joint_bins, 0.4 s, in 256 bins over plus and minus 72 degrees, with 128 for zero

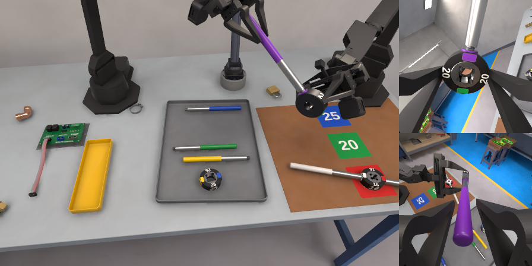R joints 62 10 60 -11 63 -174, 341 -9 381, 49 56 -67, 81 -58 10, 33. L joints 46 0 121 9 -32 126, 432 105 274, 75 -66 1, -45 -52 -72, 59. Camera 839 -132 647, -67 -1 -75, 2 100 -2

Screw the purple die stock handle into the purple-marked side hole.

128 125 136 127 119 129 128 128 128 128 128 128 128 191
